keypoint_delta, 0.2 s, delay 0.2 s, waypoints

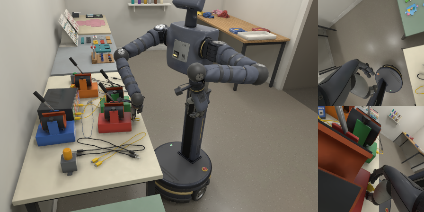R -133 867 1275, -8 100 -1, -3 1 100, 28, tips 14 25 124, 23 68 125, 8 69 125, -10 41 61, -22 40 55. L 163 578 922, -25 74 62, -62 -61 48, 28, tips 15 -25 124, 24 -69 126, 6 -68 125, -10 -40 66, -22 -39 60. Base. Camera 1711, 2 52 85, 100 -4 0

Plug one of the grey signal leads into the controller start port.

R503480502499500504499500495t501502500i501499500m499499500r500499505l501500503 L500500500497497502503503498t500500500i500500500r500500500l500500500 B500500500
